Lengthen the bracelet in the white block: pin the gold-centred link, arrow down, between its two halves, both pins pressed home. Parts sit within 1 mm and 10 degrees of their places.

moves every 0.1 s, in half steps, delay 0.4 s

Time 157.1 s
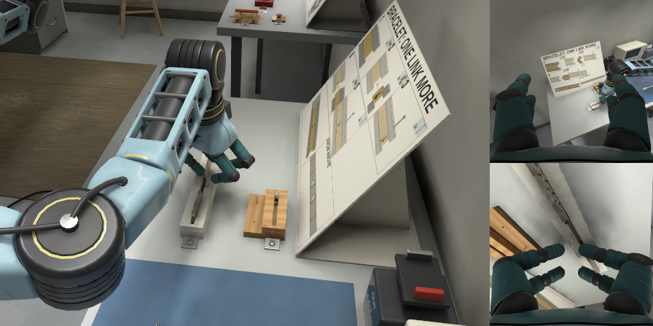C538 R491625403511598515418500557011t519487610i519514609m481515609r481485610e461586323 L458536459588530464458515410112t519566631i519434631m481434631r481566631e382588500

R497510497t500502499i500497499m500497498r500503498
R499508496t500499501i500500501m500500501r500500501
hold
R498502498
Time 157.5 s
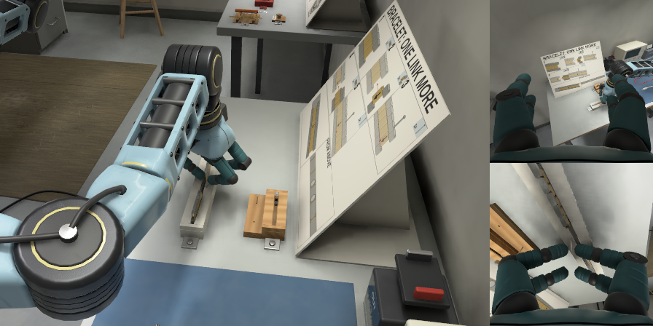C538 R490626403510598518415500552005t518489609i519511608m481511609r481489609e461587322 L458536459588530464458515410112t519566631i519434631m481434631r481566631e382588500

Ri500501501
R498500498
hold
hold
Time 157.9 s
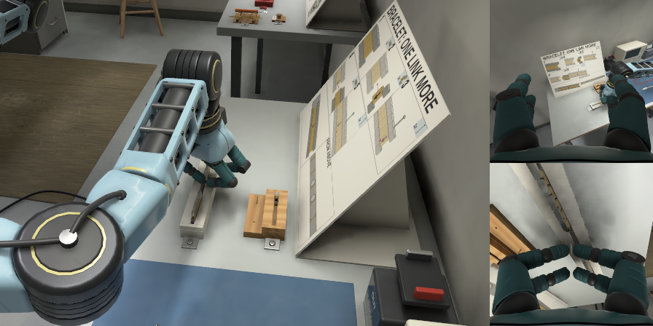C538 R490627403510598518414500551003t518490608i519510608m481510608r481490608e461588321 L458536459588530464458515410112t519566631i519434631m481434631r481566631e382588500

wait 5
R498500498
R498502498
R498504498
R500504498
R500504498
hold
hold
